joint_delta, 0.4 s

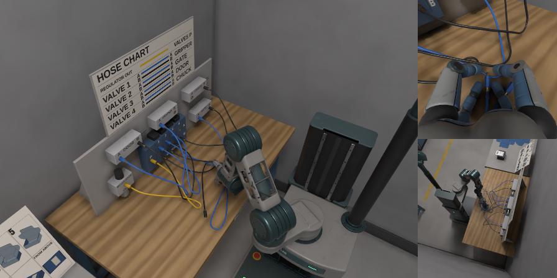R joints 28 87 37 141 28 -47 169, -79 -420 30, -60 -55 -57, -18 80 -58, 36, tips 0 -29 158, 29 0 157, 0 27 157, -28 0 157. Torso joints 577. Base. Camera 788 41 1146, -62 -39 -69, -54 84 1

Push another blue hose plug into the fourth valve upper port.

R412592530432477534470503t500500500i501500500m500503502r499500501 B500500500
